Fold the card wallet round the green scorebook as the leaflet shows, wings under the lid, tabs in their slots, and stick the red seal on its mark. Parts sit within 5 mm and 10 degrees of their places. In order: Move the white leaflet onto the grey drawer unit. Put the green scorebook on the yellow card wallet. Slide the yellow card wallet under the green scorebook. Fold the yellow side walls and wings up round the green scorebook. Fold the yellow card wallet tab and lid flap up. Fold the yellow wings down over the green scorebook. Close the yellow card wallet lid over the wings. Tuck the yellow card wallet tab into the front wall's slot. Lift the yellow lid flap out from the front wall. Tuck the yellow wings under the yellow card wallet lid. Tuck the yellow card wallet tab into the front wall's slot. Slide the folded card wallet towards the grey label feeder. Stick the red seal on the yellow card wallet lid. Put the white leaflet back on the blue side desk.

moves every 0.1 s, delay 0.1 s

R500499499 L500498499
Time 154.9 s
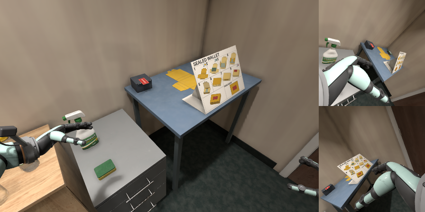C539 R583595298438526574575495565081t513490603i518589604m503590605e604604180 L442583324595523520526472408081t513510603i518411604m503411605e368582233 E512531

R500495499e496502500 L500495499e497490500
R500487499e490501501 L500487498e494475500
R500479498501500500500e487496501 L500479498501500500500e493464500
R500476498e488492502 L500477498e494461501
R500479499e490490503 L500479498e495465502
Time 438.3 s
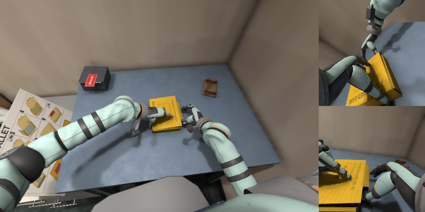C556 R528646338442575532527481594055t510509606i518575606m503577605e576622234 L504643330522597509409523465061t512511603i513411604m505463562e418597273 E483550

R498501499506499502500t504485498 L503499499
Rt504484498
R499499499500500500500t505483498 L499499499500500500500
Rt505483497 Lt503490503
R499499499t505486497 L501498499t502490503
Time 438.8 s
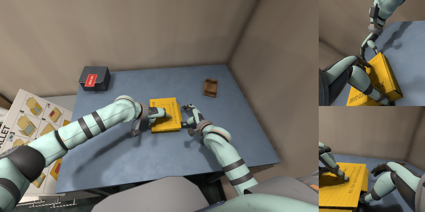C556 R528645338441573534526477594071t511497604i518581605m503581605e578621233 L504644330520597509409522465061t513513602i513414605m505463562e418597273 E483550

Lt502490503i500496499
Lt502489503
Rt506496499 Li500497499
R498501498502500501500t506498500 L503498498
R496503496506499502500t507500500 L506498498501500498500t503489503
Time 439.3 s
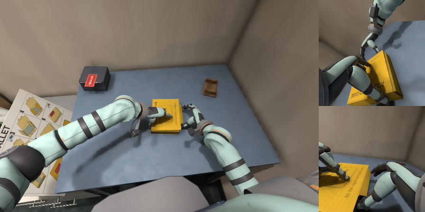C556 R529645338440572535525476594077t511492603i518581605m503581605e579621233 L504643330520597509409522465062t512512603i513411604m505463562e418597273 E483550

R495504496507499502500t507501500 L507499498
Rt507501500
R495504500502501501500 Lt506485504
Rt507500500 Lt507484505
Rt506500500 Lt508483505
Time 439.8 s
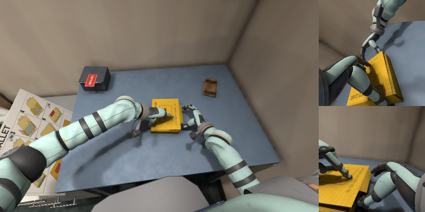C556 R528646337438569537523472593073t513495603i518581605m503581605e581620233 L504644330521597510409523466065t510515601i513411604m505463562e418597273 E483550

R495504501500502500500t506501501 Lt508484505
R494503502497501501500t506502501
R494503503495500501500t505502501
R494503504495499500500t506503501 L504499499t509484504
R494503503496498500500
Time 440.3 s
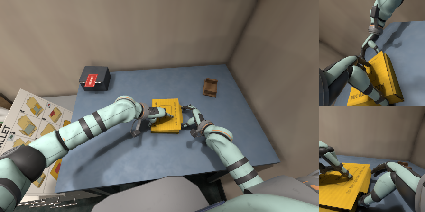C556 R528646338437572529520480596073t512496604i518581605m503581605e584620237 L504644330521597510409523466065t511515601i513411604m505463562e419597273 E483550

R494503502498497500500t507504501
R494503502499496499500t508505501 Lt508485504
R495502501499496499500 Lt508487503
R496502501500498500500t508506501
Rt509505501i501499501 Lt507489503
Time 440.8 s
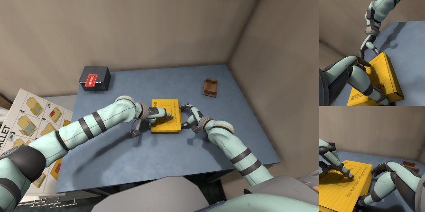C556 R527646338436574520511484598072t512496604i517581605m503581605e591617243 L504644330521597510409523466064t513514602i513411604m505463562e419597273 E483550

R496502500501501500500t509506501 Lt506490502
Lt505491502
hold
R496502499502503501500t509506502 Lt505493501
R497501498503507502500 Lt504493501
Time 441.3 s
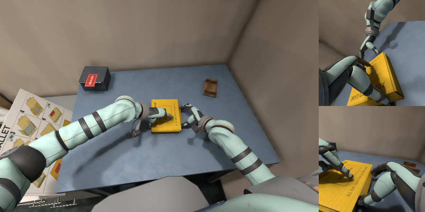C556 R527646338436574521512483598071t512497604i518581606m503581605e591617243 L504644330521597510409523466064t514513602i513411604m505463562e418597273 E483550

R498502498503510502500t509506502 Lt505493501
R498503499501511502500t510506501
R498503499499510502500 Lt504493502
R497504500497508502500
R496504501496505502500 Lt506492502
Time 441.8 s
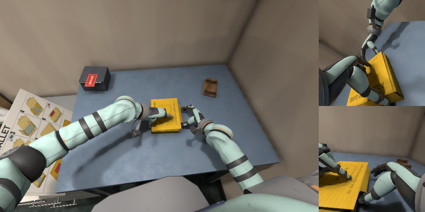C556 R528647338437573528525486596067t512501605i518580606m503581605e581621236 L505644330521597510409523466066t513516601i513411604m505463562e419597273 E483550

R496503501497502501500t510502500 Lt504491502
R497502501498501501500t509500500 Lt505490503
Rt509499499 Lt501490503
Rt509498499
R496501500501502500500t509498499 L503498499t500489503
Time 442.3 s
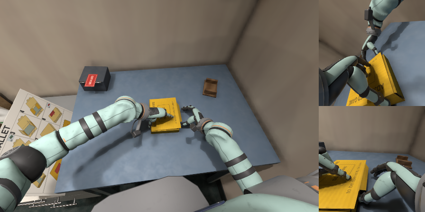C556 R528647338436573525526490596066t513502605i518580606m503581605e581621237 L505644330521597510409523465067t512517599i513411604m505463562e419597273 E483550

Rt509497500 Lt505489503
Rt509496500 Lt504490503
R496500499501500500500t509495500 Lt504491503
R495500499503498499500t509494500 Lt505492502
R495500500503496499500t508493499 Lt505491503
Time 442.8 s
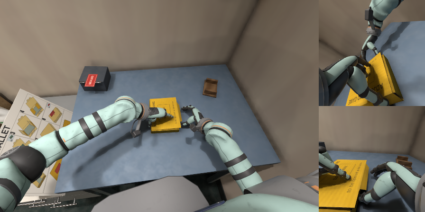C556 R528647338437573525524488596066t514502605i518580606m503581605e582621237 L505644330521597510409523465066t511516600i513411604m505463562e419597273 E483550

R495500500502496500500t508492499 Lt502490503
R495501500500497500500t508491499 Lt505491503
R495501499499497500500t508491499 Lt505490503
R495501499499498500500t508490498
Rt508490498 Lt504490503
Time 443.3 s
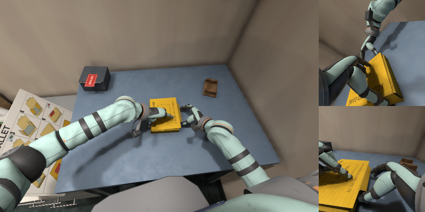C556 R527647338436574520516488598067t513501605i518580606m503581605e587619242 L505644330521597510409523465066t512516600i513411604m505463562e418597273 E483550

Rt507489498i499500499 Lt501490503
Lt505490503
Rt507489498 Lt505491503
Ri500501500 Lt505491503
Rt507490498 Lt503490503
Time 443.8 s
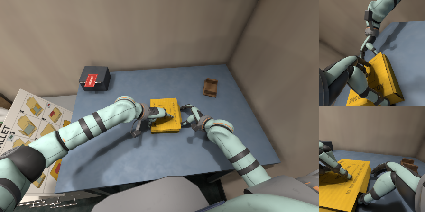C556 R527647338436574519516488598070t513499605i517580605m503581605e588619242 L505644330521597510409523465067t513516600i513411604m505463562e418597273 E483550

R496501498500500500500i501501500
R495502498500498500500 Lt501490503
R495502499499497500500t508491497i501501500 Lt504491503
R495502499499497500500
R495501499499497500500
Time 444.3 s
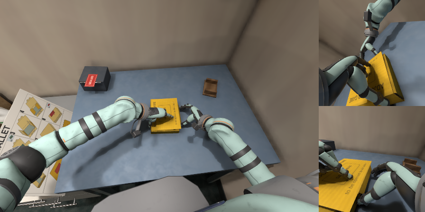C556 R527647339435575515511489599071t513497604i517581605m503581605e591617245 L505644330521597510409523465067t513516600i513410604m505463562e418597273 E483550

R495501498499497500500t507492498i501501500 Lt500490503i499501500
R495500498t508493498 Lt503490503
Rt507493498
Rt507494498i502500500 Lt503490503
Lt502491503
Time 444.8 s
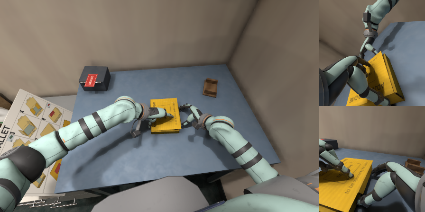C556 R527648339435575512508490599072t513497604i517581605m503581605e593616247 L505644330521597510409523465066t514516600i513410603m505463562e418597273 E483550

Rt507495499 Lt500490503i500502501
R496500498t506496499 Lt504491503
Lt503490503
Rt506496499 Li500502501
Rt504497499i502499501
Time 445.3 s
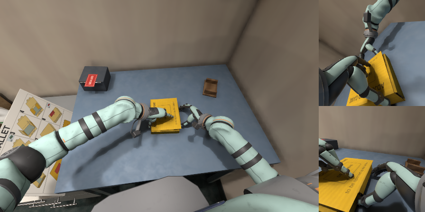C556 R527648339435575512508491599072t512497603i517581605m503581605e593617247 L505643330522597510409524465066t514516600i513410604m505463562e418597273 E483550

R496500498500500500500t506497499 Lt501491503
R496501498499500500500t505497499 L504499499500500500500t500491503i500502501
R496501499499500501500t501498499 Lt503491503
R496500499499499501500t503498499i502499500 L503499500500499501500t503490503
R497500499499499500500t500498500
